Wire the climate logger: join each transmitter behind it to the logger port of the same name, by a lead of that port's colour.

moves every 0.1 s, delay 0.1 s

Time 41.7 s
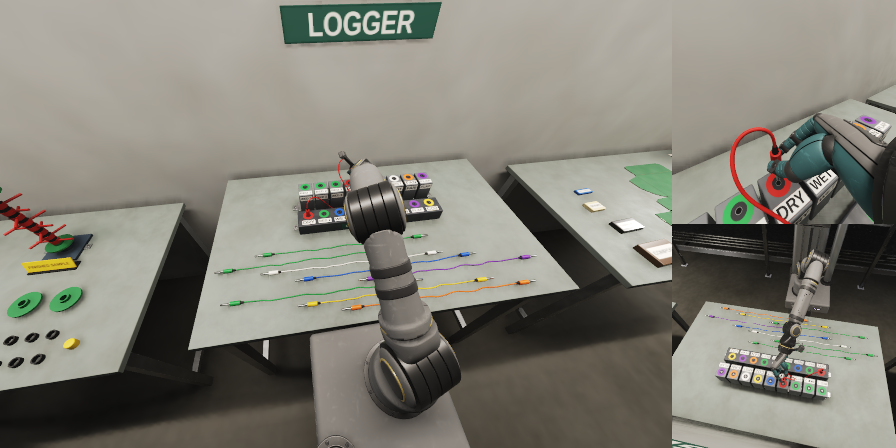C550 R515631430452571551573500569003t513528605i514549607m506537555e515565316

R501509500
R501507500
R500505500
hold
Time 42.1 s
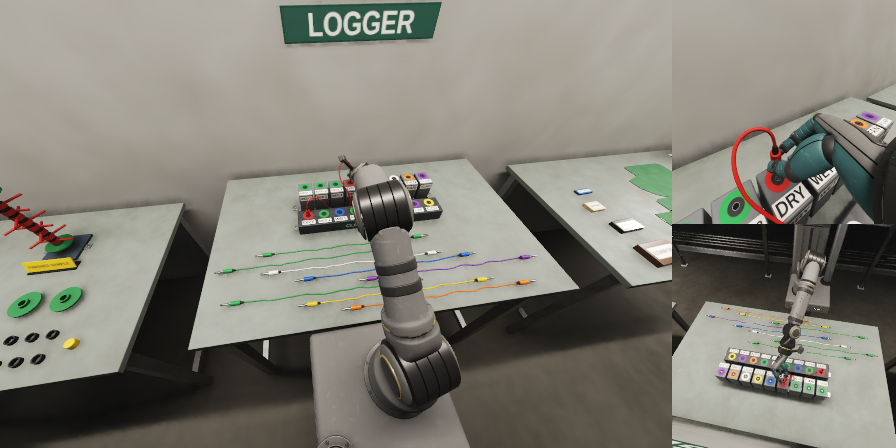C550 R515634430452571551573500569003t513528605i514549607m506537555e518566317

R500501500
hold
hold
R501501500t502512497i501488497
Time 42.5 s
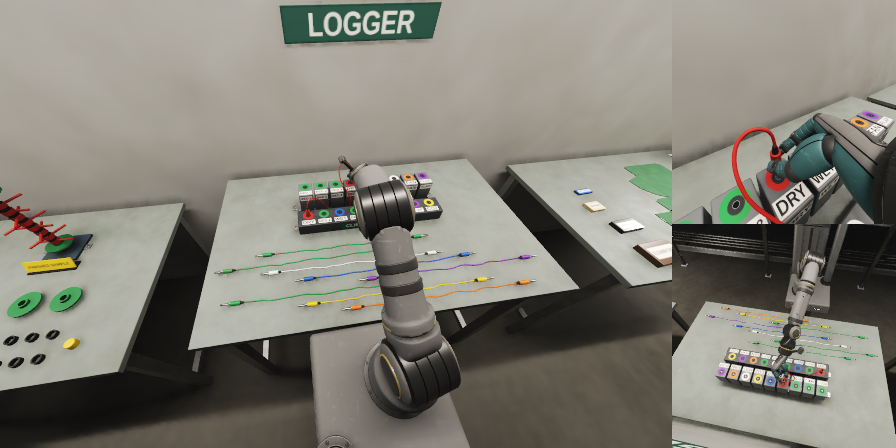C550 R515635430452571551573500569003t513528605i514549607m506537555e519566317

R502503500t502518494i502482494
R502505500t503522491i504477490
R501507499t503522491i505476490m500501499
R500510499e514501505
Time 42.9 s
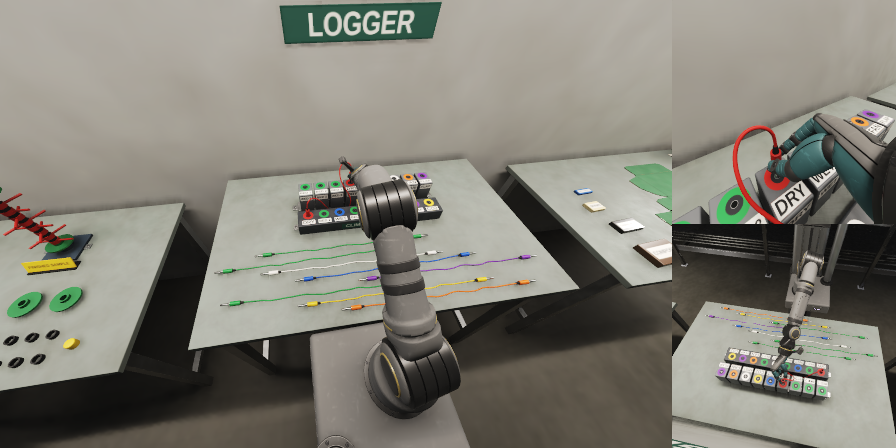C550 R515636430452571551573500569002t513529605i513549607m506537555e520566318

R499512499t503524490i505475489
R499515500t503528487i506471486m500500499
R498517500t503531484i507468482
R498517500t503534481i508465479
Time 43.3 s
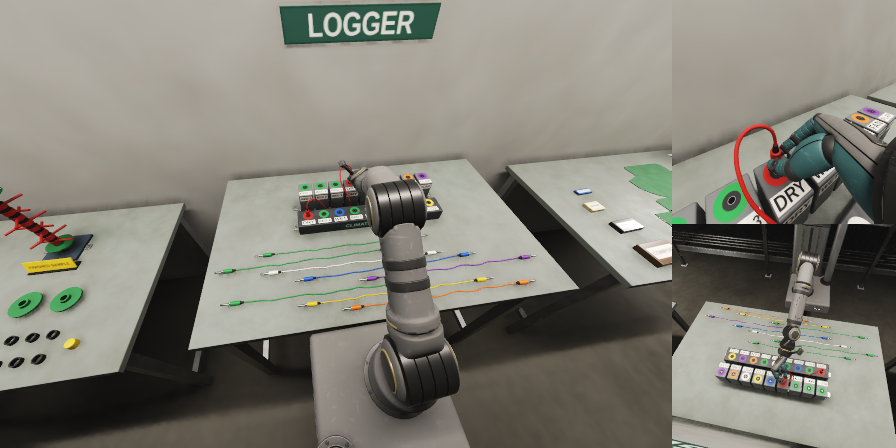C550 R515639430452571552573499569002t515529605i513549607m506538553e524567319

R498519499t503537478i509462475
R498520500t503539476i510458470
R498521500
R498518501
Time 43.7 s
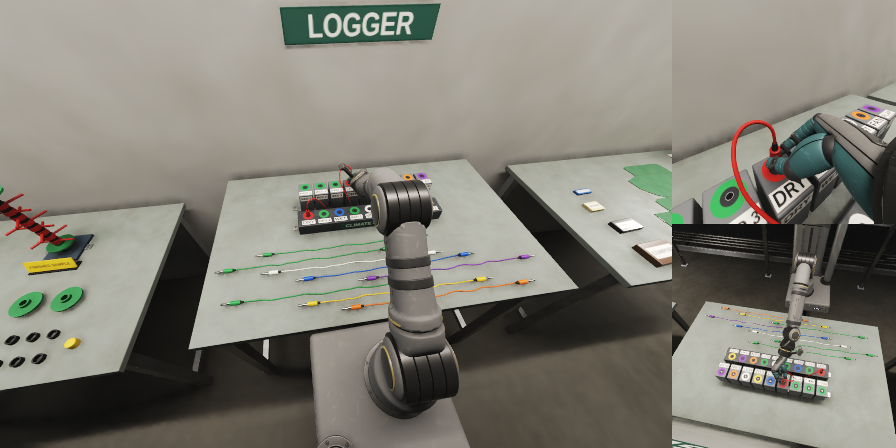C550 R515641430452570552573499569001t517530604i513549607m506538553e527567321

R498511500t501531484i507466480
R498507501t500511496i502487496
R499502501t499500500i500501500
R499501501t499499500i499502500
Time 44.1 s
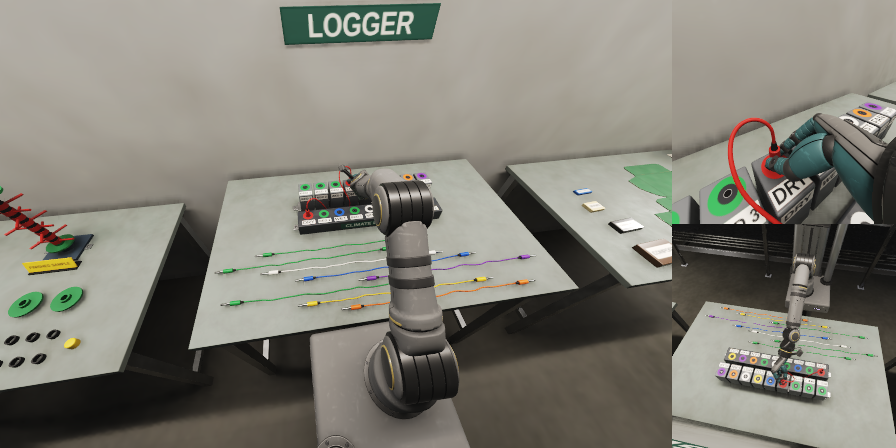C550 R515642430452570552573499569002t518529605i514549607m506538553e527568322

R499500501t499499500i499501500
Rt500498500i500501500
Rt499495500i500505499m500500501
Rt497491500i500509498m500501503
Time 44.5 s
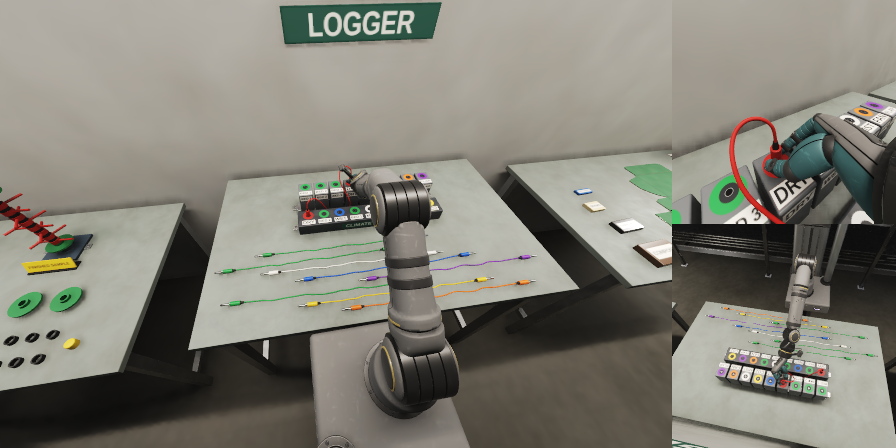C550 R515643429452571551573500569006t517526605i513552607m506538553e526568321

Rt497494500i500507498m500499505
Rt497498499i500503499m500497505
R500499500t498501500m500499506
R500495500i500499500
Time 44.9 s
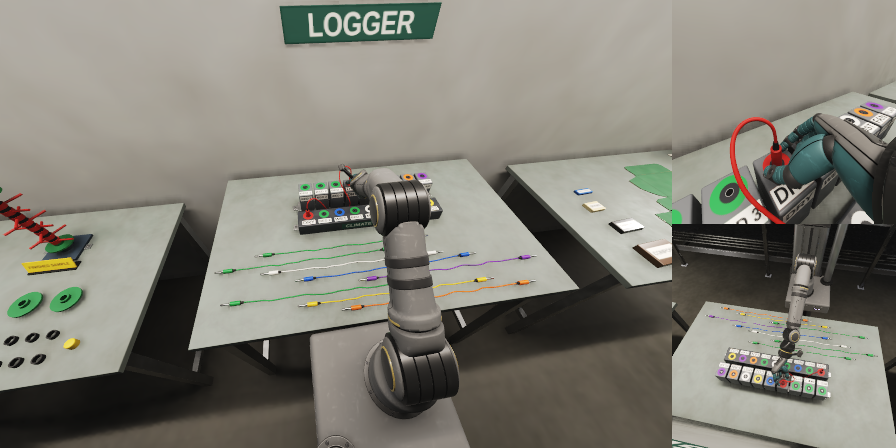C550 R515642429452571551573500569015t514520604i513559605m506536559e526568321

R499492500
R499492499
hold
R500497500
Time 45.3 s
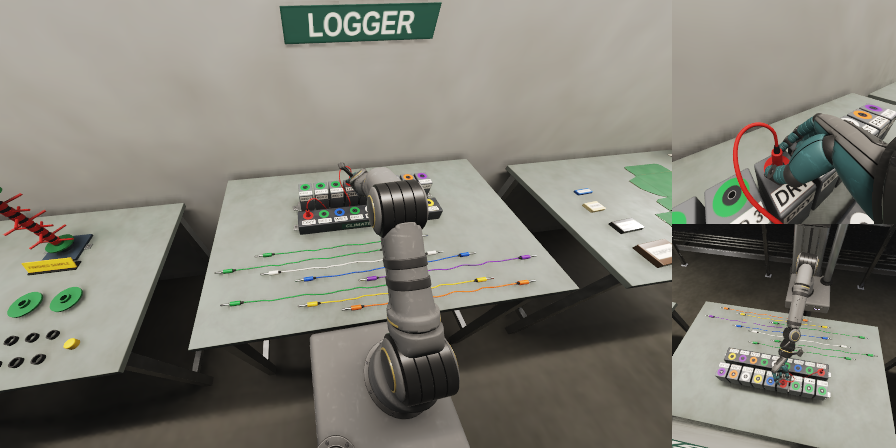C550 R515641429452571551573500569014t513521605i513558605m506537562e525567320

hold
hold
Rt500503500i500499501
Rt500506500i500496501
Ri500495500
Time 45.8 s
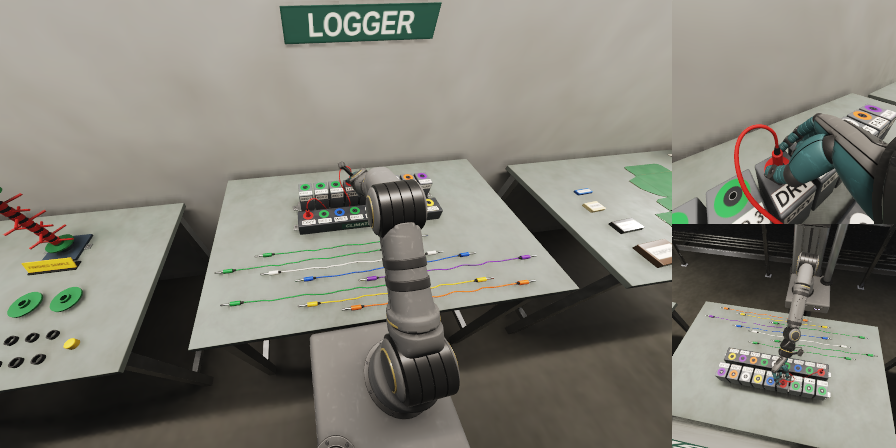C550 R515640429452571551573500569013t513522605i513558605m506537562e524567320

Rt500505500i500493500
Rt499505500i500493500
Rt499505500i500495500
Rt500502499i500497499
